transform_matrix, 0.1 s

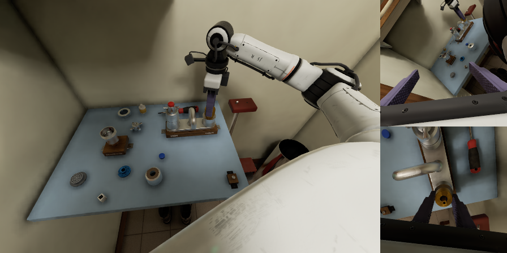R 479 -328 114, 0 0 -100, 70 -72 0, 42. L 205 315 330, 70 -60 -38, -68 -42 -60, 128. Base. Head -30 48. Camera 139 -39 498, 58 -33 -74, -50 -87 0
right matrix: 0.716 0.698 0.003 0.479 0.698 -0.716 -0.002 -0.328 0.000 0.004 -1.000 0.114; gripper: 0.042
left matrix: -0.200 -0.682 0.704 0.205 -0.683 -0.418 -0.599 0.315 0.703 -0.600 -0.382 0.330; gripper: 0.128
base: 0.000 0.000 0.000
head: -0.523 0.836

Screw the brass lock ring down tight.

right matrix: 0.952 0.305 0.002 0.478 0.305 -0.952 -0.003 -0.329 0.001 0.003 -1.000 0.114; gripper: 0.029
left matrix: -0.201 -0.681 0.704 0.205 -0.682 -0.418 -0.599 0.315 0.703 -0.601 -0.381 0.331
